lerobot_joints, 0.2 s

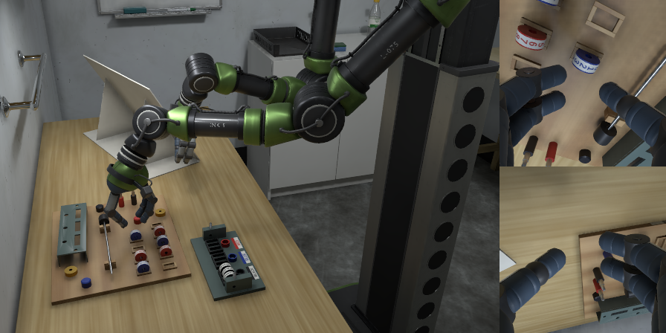R joints -2 -4 115 -30 -98 -87, 484 -240 110, 27 18 -95, 3 98 20, 27, tips 0 -23 146, 12 21 146, -12 22 146. L joints -29 32 57 -25 -60 -128, 653 -60 67, -1 -10 -99, 97 25 -4, 26, tips 0 22 145, 12 -21 147, -12 -21 146. Torso joints 666. Base. Camera 796 926 710, -36 -81 -47, -92 40 1
{"right_j1.pos": -1.6, "right_j2.pos": -4.1, "right_j3.pos": 114.7, "right_j4.pos": -29.9, "right_j5.pos": -97.9, "right_j6.pos": -87.4, "right_grip.pos": 21, "right_thumb_x.pos": 0.0, "right_thumb_y.pos": -22.6, "right_thumb_z.pos": 145.5, "right_index_x.pos": 11.5, "right_index_y.pos": 21.3, "right_index_z.pos": 146.3, "right_middle_x.pos": -11.5, "right_middle_y.pos": 21.6, "right_middle_z.pos": 146.4, "left_j1.pos": -28.6, "left_j2.pos": 32.4, "left_j3.pos": 57.4, "left_j4.pos": -25.1, "left_j5.pos": -59.7, "left_j6.pos": -128.2, "left_grip.pos": 21, "left_thumb_x.pos": 0.0, "left_thumb_y.pos": 22.2, "left_thumb_z.pos": 145.2, "left_index_x.pos": 11.5, "left_index_y.pos": -21.3, "left_index_z.pos": 146.6, "left_middle_x.pos": -11.5, "left_middle_y.pos": -21.1, "left_middle_z.pos": 146.1, "t1.pos": 665.9, "forward.pos": 0.0, "left.pos": 0.0, "turn_left.pos": 0.0}

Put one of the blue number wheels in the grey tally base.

{"right_j1.pos": -1.6, "right_j2.pos": -4.1, "right_j3.pos": 114.7, "right_j4.pos": -29.9, "right_j5.pos": -97.9, "right_j6.pos": -87.4, "right_grip.pos": 22, "right_thumb_x.pos": 0.0, "right_thumb_y.pos": -22.9, "right_thumb_z.pos": 145.6, "right_index_x.pos": 11.5, "right_index_y.pos": 21.1, "right_index_z.pos": 146.6, "right_middle_x.pos": -11.5, "right_middle_y.pos": 21.3, "right_middle_z.pos": 146.6, "left_j1.pos": -28.5, "left_j2.pos": 32.8, "left_j3.pos": 53.8, "left_j4.pos": -26.3, "left_j5.pos": -56.5, "left_j6.pos": -125.8, "left_grip.pos": 21, "left_thumb_x.pos": 0.0, "left_thumb_y.pos": 22.3, "left_thumb_z.pos": 145.2, "left_index_x.pos": 11.5, "left_index_y.pos": -20.9, "left_index_z.pos": 146.4, "left_middle_x.pos": -11.5, "left_middle_y.pos": -21.2, "left_middle_z.pos": 145.7, "t1.pos": 665.9, "forward.pos": 0.0, "left.pos": 0.0, "turn_left.pos": 0.0}
